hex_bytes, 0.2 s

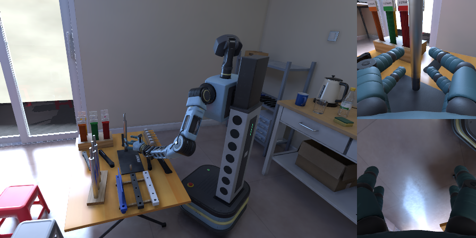R 213 722 1723, 1 100 0, -13 0 -99, 112, tips 19 -66 131, 19 66 131, -19 66 131, -19 -66 131. L -286 733 1257, -78 1 63, 63 1 78, 36, tips 19 26 131, 19 -26 131, -19 -26 131, -19 26 131. Base. Camera 1303, 3 40 91, 100 -6 0

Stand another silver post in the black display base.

80080080080080080000080080080080080080080080080080080080090985065C92E82D803AE7800800800800800800800800800800800800800800800
